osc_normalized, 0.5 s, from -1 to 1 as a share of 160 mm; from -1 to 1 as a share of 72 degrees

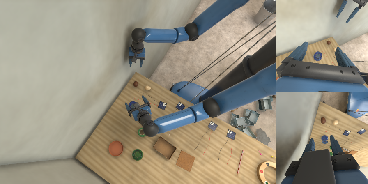R 625 -67 268, 9 19 -98, -99 8 -7, 54. L 640 183 279, 29 -76 -58, -94 -35 0, 94. Base. Camera 639 447 1162, -2 -34 -94, -100 5 0

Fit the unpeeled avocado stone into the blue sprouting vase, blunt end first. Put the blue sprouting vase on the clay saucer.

[-0.002, 0.001, -0.075, 0.000, 0.000, 0.000, -0.15, 0.004, -0.006, -0.075, 0.000, 0.002, 0.000, -1.00, 0.000, 0.000, 0.000]
